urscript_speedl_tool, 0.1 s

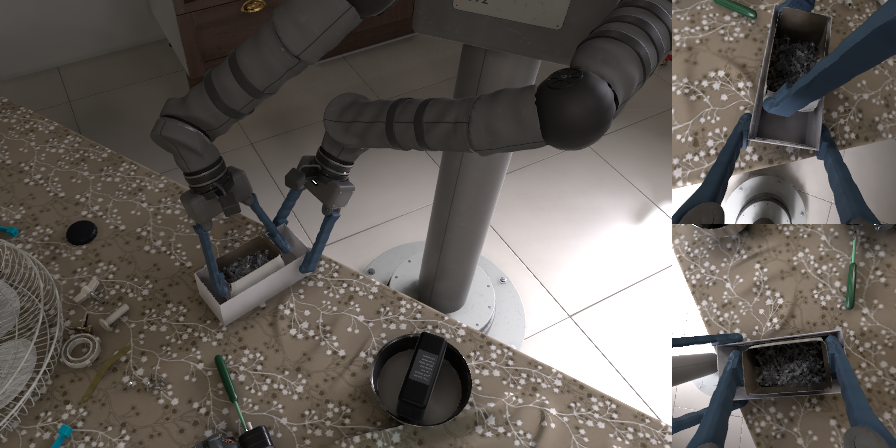R -138 793 574, 31 90 -30, -76 4 -65, 110. L -76 829 639, -41 85 -33, -63 0 78, 83. Camera 871, 0 77 64, 100 0 0

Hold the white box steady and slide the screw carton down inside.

speedl(in_tool([-0.014, 0.000, 0.024, 0.00, 0.00, 0.00]), a=5) # right
rq_move(50) # right
speedl(in_tool([0.000, 0.000, 0.000, 0.00, 0.00, 0.00]), a=5) # left
rq_move(90) # left
